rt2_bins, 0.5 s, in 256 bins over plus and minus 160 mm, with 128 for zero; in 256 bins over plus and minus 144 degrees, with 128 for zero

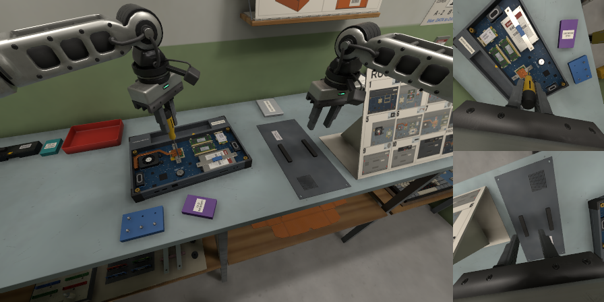R 533 -276 977, 0 0 -100, -17 98 0, 40. L 499 133 1012, 0 -1 -100, -89 47 -1, 21. Base. Camera 120 -2 1308, 69 -2 -72, -3 -100 0

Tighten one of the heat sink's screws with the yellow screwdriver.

0 128 128 128 128 128 128 162 127 129 128 128 128 180 255 128 128 128
